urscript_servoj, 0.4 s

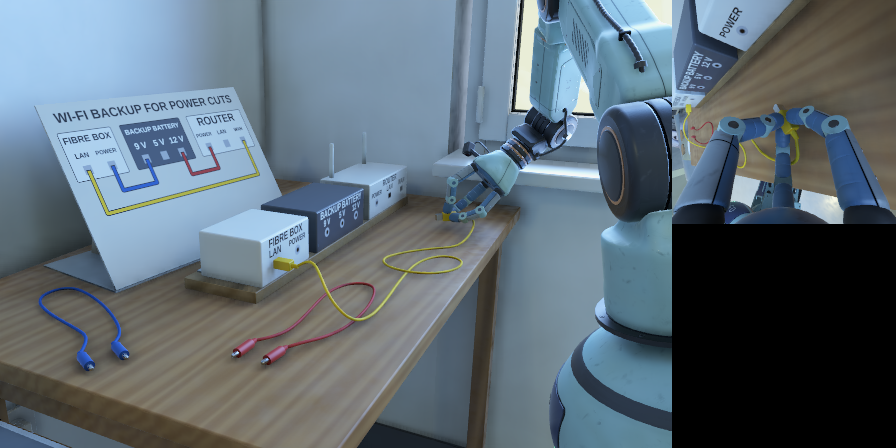R joints 71 50 86 59 73 39, 297 -447 816, 61 41 -67, -56 -37 -74, 7, tips 0 -9 143, 13 4 145, -12 5 145. Torso joints 185. Base. Camera 3 685 1144, 41 -86 -29, -90 -43 0
servoj([1.2441, 0.8749, 1.4932, 1.0297, 1.2821, 0.6789])
rq_move(242)
set_thumb([0.000, -0.009, 0.143])
set_index([0.013, 0.004, 0.145])
set_middle([-0.012, 0.005, 0.145])
set_torso([0.185])
set_base([0.000, 0.000, 0.0000])

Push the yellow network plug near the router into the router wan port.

servoj([1.2480, 0.8015, 1.5544, 1.1017, 1.2149, 0.5835])
rq_move(221)
set_thumb([0.000, 0.008, 0.132])
set_index([-0.020, -0.009, 0.119])
set_middle([0.018, -0.009, 0.121])
